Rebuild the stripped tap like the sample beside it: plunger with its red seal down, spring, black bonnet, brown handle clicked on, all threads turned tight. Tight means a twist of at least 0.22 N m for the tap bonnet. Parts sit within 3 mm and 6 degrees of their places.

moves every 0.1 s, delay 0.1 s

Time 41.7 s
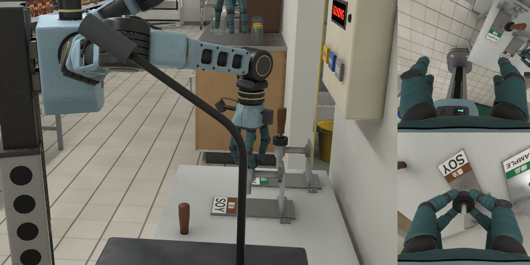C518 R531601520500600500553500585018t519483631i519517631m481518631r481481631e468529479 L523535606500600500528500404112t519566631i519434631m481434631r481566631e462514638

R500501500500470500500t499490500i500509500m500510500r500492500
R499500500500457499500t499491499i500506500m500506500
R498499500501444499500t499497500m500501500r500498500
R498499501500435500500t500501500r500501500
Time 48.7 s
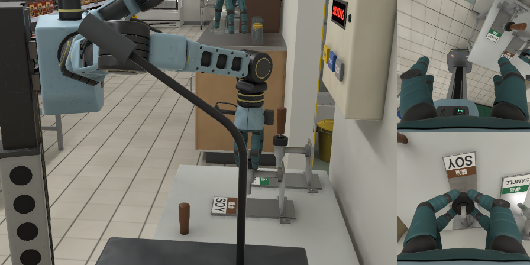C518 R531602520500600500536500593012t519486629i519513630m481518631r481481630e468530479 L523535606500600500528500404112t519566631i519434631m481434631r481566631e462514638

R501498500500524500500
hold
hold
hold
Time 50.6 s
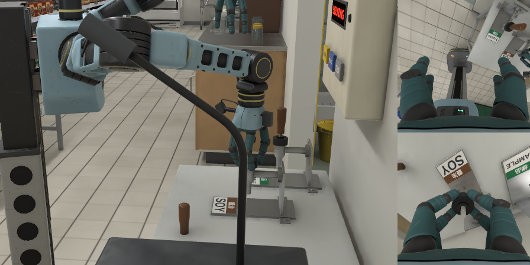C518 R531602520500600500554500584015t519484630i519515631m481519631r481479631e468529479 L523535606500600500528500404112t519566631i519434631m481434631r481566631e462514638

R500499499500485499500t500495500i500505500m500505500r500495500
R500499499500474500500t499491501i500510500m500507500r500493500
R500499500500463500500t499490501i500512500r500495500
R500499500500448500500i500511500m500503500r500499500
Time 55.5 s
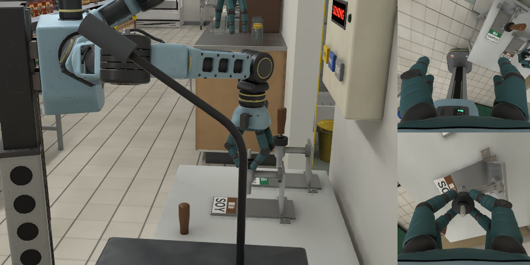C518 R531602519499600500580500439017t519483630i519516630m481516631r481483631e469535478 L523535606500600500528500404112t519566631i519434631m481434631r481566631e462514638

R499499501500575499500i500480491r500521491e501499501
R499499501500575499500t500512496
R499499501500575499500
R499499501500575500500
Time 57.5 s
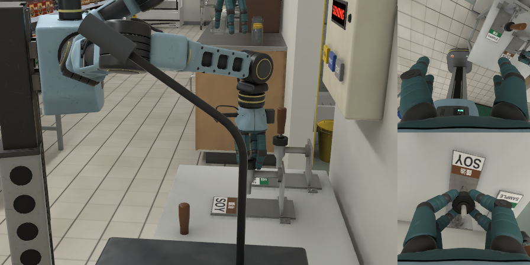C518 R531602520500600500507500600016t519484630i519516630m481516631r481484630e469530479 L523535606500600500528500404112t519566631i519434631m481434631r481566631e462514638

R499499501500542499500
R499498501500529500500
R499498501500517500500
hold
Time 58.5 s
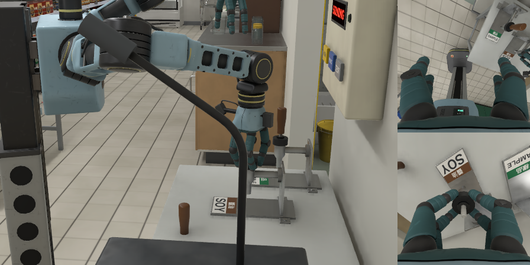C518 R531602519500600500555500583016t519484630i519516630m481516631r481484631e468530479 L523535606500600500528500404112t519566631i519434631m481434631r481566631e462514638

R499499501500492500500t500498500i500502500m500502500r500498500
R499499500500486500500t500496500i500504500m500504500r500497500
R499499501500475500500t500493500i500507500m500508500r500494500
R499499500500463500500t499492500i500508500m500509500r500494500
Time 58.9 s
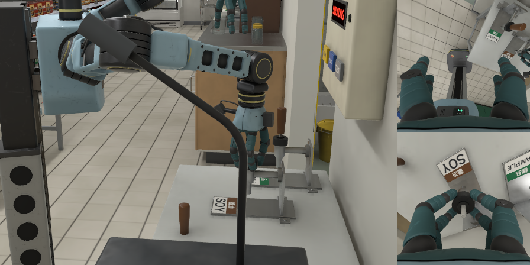C518 R531602520500600500543500590024t519479631i519520630m481520631r481479631e469530479 L523535606500600500528500404112t519566631i519434631m481434631r481566631e462514638

R499499500500449500500m500506500
R498499500500438500500t499498500i500503500r500498500
R498499501500430500500
R498499501500427500500e501506499
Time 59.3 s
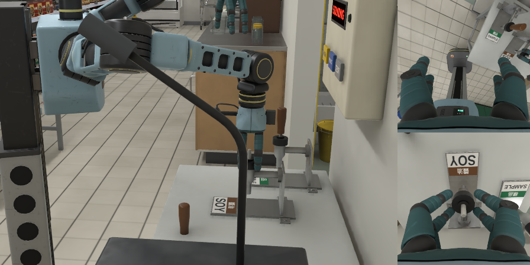C518 R532602520500600500482500598035t518474631i519525631m481525631r481475631e468531479 L523535606500600500528500404112t519566631i519434631m481434631r481566631e462514638

R499499501500425500500
R499499500500425500500
R499499500500425499500
R498499500500425499500
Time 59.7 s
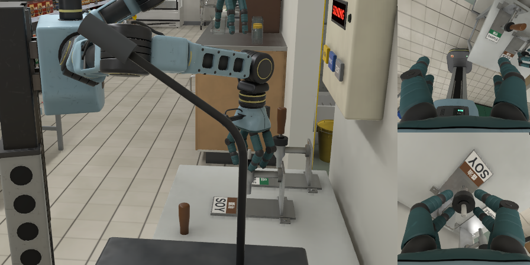C518 R532602520499600500422499562035t518474631i519525631m481526631r481475631e469532478 L523535606500600500528500404112t519566631i519434631m481434631r481566631e462514638

R498499501500425500500
R498499501500425500500
R499499501500425500500e502503500
R499499500500425500500
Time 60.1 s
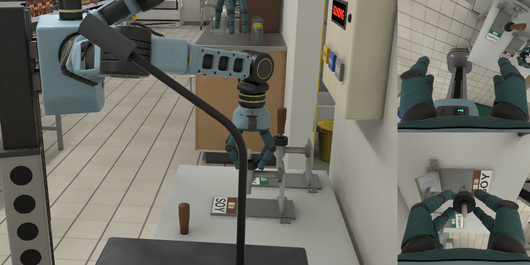C518 R532602520499600500403499474035t518474631i519525631m481526631r481475631e469533478 L523535606500600500528500404112t519566631i519434631m481434631r481566631e462514638

R499499500500425500500
R498499500500424500500
R498499501500424499500
R498499501500425499500
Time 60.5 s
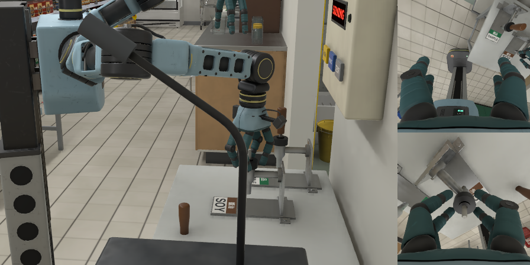C518 R532602519499600500445499416035t518474631i519525631m481526631r481475631e469533478 L523535606500600500528500404112t519566631i519434631m481434631r481566631e462514638

R499499501500425500500e500504499
R499499500500425500500
R499499500500425500500
R498499500500425500500
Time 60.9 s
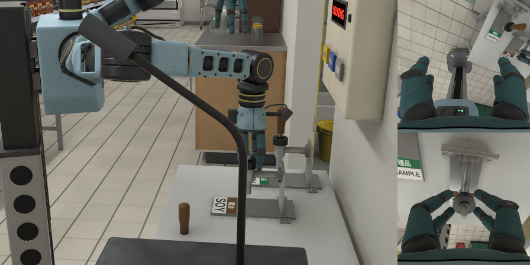C518 R532602520500600499524499403035t518475631i519525631m481526631r481475631e469535478 L523535606500600500528500404112t519566631i519434631m481434631r481566631e462514638

R498499501500425500500
R498499501500425500500
R499499501500425500500
R499499500500426500500
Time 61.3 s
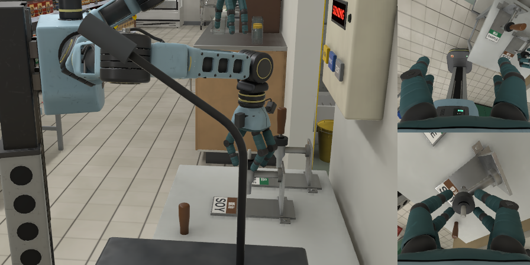C518 R531602520500600499588500452035t518474631i519525631m481526631r481475631e468535478 L523535606500600500528500404112t519566631i519434631m481434631r481566631e462514638

R499499500500434500500e501503500
R498499500500445500500
R498499501500460500500
R498500501500473500500
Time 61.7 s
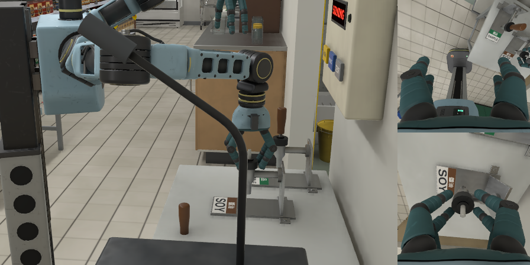C518 R532602519500600500598500521035t518474631i519525631m481526631r481475631e468536477 L523535606500600500528500404112t519566631i519434631m481434631r481566631e462514638

hold
hold
R499499500500498500500
hold
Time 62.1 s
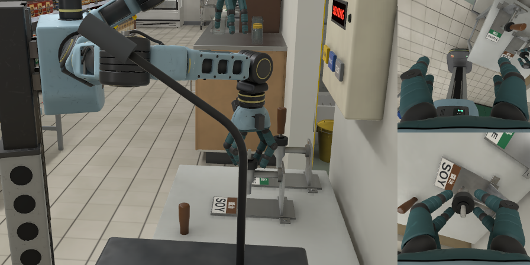C518 R531602520500600500593500537035t518475631i519525631m481526631r481475631e468536477 L523535606500600500528500404112t519566631i519434631m481434631r481566631e462514638

hold
hold
R498499501500501500500t500504500i500496500m500495500r500505500
R498499501500503500500
R499499501500507500500r500505500
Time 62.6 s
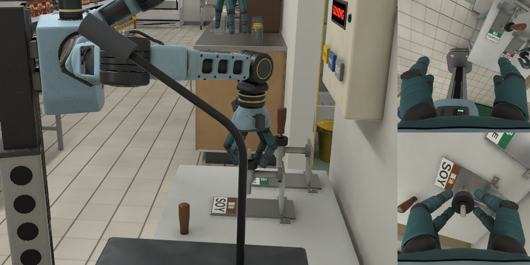C518 R532602519500600500593500537032t518476631i519524631m481524631r481477631e468536477 L523535606500600500528500404112t519566631i519434631m481434631r481566631e462514638

R499499501500512500500t500504500i500496500m500495500r500505500
R499499501500522500500t500504500i500496500m500496500r500502500
R499499501500534500500m500496501r500500499
R499499501500549500500t500499500i500496500m500495500
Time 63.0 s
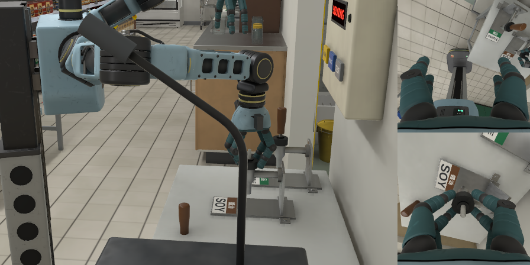C518 R531602519500600500599500517024t518480631i519519631m481519631r481480631e468536477 L523535606500600500528500404112t519566631i519434631m481434631r481566631e462514638

R499499501499561500500m500501500
R498499501499569500500i500496500e502501501
R498499501500573500500t500505499i500497499m500493498r500505499
R498499501500575499500t500510497i500489496m500483494r500514496
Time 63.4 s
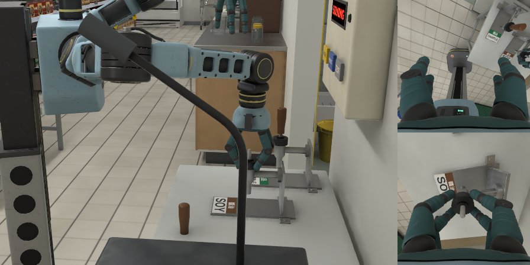C518 R532602520500600499591500458022t518478631i519517631m481520631r481479631e469535478 L523535606500600500528500404112t519566631i519434631m481434631r481566631e462514638

R498500500500575499500t500515495i500481492m500475490r500522492
R498499501500575500500i500481491m500475489r500522491
R498499501500575500500
R498499501500576500500
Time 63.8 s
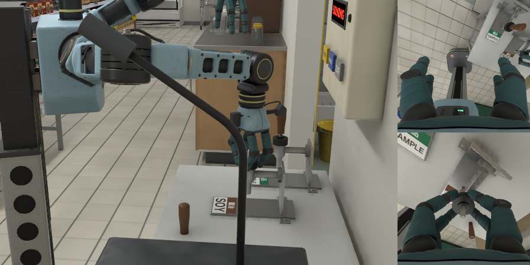C518 R532602519500600500530500405014t519484630i519514630m481517631r481482630e469535478 L523535606500600500528500404112t519566631i519434631m481434631r481566631e462514638

R498499501500576500500
R499499502500575500500
R499499502500575500500e501498501
R499499502500575500500
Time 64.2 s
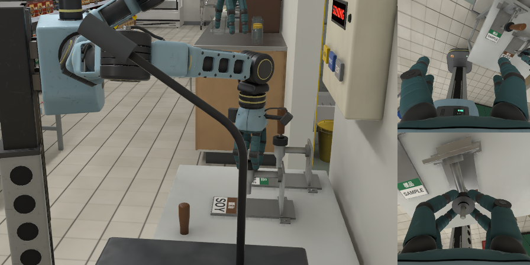C518 R531602519499600500450500413014t519484630i519514630m481517631r481482630e469534478 L523535606500600500528500404112t519566631i519434631m481434631r481566631e462514638

R499499502500573500500
R499499502500563500500
R499499502499551500500
R500499502499542500500
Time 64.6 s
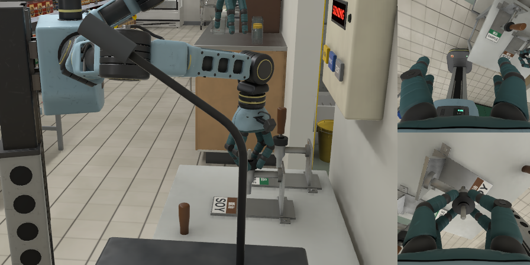C518 R531602519499600501404499472014t519484629i519514630m481517631r481482630e468533478 L523535606500600500528500404112t519566631i519434631m481434631r481566631e462514638

R500498502500537500500
R500498502500536499500e500501500
R500499502500535499500
R500499502500535500500
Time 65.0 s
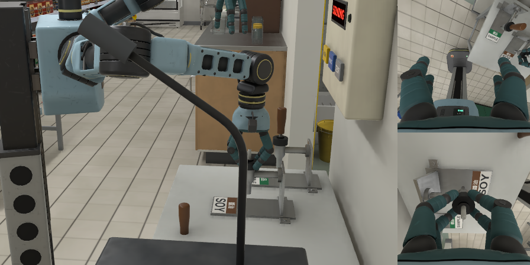C518 R531603519499600500401499514014t519484629i519514630m481517631r481482630e468533478 L523535606500600500528500404112t519566631i519434631m481434631r481566631e462514638

R500499502500535500500
R500499502500535500500
R500499502500534500500
R500498502500534500500
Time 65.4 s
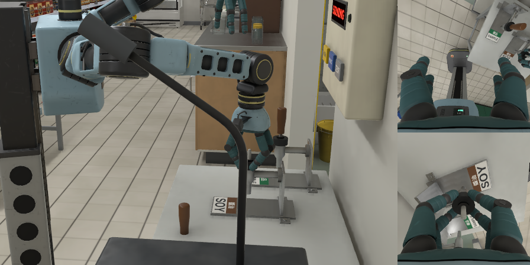C518 R531603519499600501414499550014t519484630i519514630m481516631r481482630e468532478 L523535606500600500528500404112t519566631i519434631m481434631r481566631e462514637

R501498502500534499500
R501498501500535499500
R501499501500535499500e500499500
R501499501500535500500
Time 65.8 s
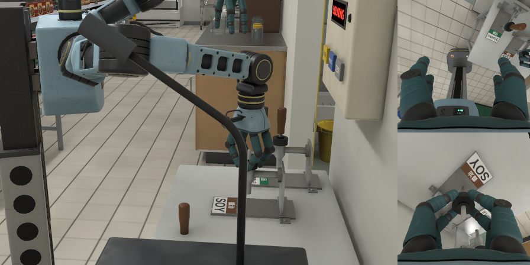C518 R531603519500600501438499579014t519484630i519514630m481516631r481482630e468532478 L523535606500600500528500404112t519566631i519434631m481434631r481566631e462514638

R501499501500535500500
R501499501500535500500
R501498501500535500500
R501498501500534500500e501499501
